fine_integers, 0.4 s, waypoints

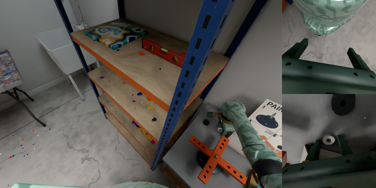R 441 -461 814, -4 -21 -98, 100 -10 -2, 47. L 43 249 544, -9 -24 -97, -95 33 1, 110. Base. Camera 110 4 1491, 66 3 -75, 5 -100 0
44136,-46089,81435,22175,20156,-2600,4741,4298,24942,54401,16956,-23734,2119,11000,0,0,0

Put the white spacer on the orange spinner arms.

44058,-46099,81395,22174,20158,-2597,43,4300,24936,54401,16956,-23735,2118,11000,8,-2,3
